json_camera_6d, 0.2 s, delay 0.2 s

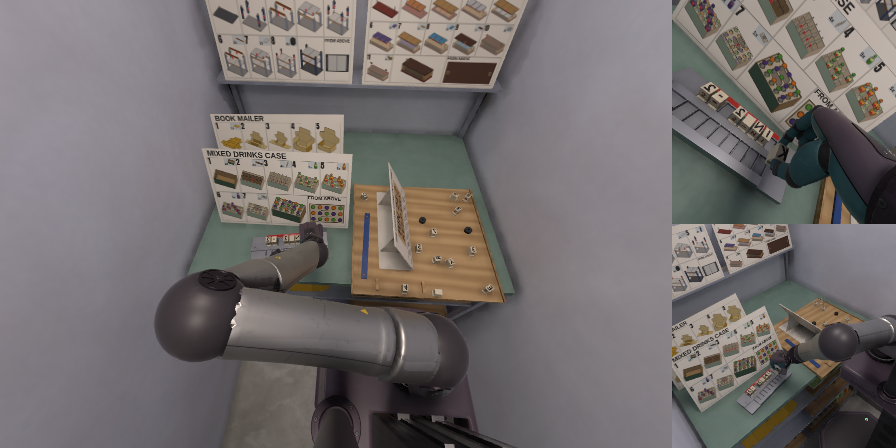R -99 64 853, -2 42 91, -19 -89 41, 9, tips 16 30 124, 16 63 125, 6 45 63, -10 43 56, -22 42 51. Base. Head 3 57. Camera 842, 0 -54 -84
{"arm": {"position": [-0.099, 0.064, 0.853], "rotation": [-0.981, 0.168, -0.102, -0.195, -0.893, 0.407], "gripper": 0.009, "thumb": [0.016, 0.030, 0.124], "index": [0.016, 0.063, 0.125], "middle": [0.006, 0.045, 0.063], "ring": [-0.010, 0.043, 0.056], "little": [-0.022, 0.042, 0.051]}, "base": [0.000, 0.000, 0.000], "head": [0.048, 1.001]}

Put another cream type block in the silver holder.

{"arm": {"position": [-0.099, 0.068, 0.862], "rotation": [-0.999, 0.043, -0.021, -0.048, -0.909, 0.415], "gripper": 0.000, "thumb": [0.018, 0.047, 0.119], "index": [0.018, 0.047, 0.119], "middle": [0.007, 0.045, 0.063], "ring": [-0.010, 0.043, 0.056], "little": [-0.021, 0.041, 0.051]}, "base": [0.000, 0.000, 0.000], "head": [0.048, 1.001]}
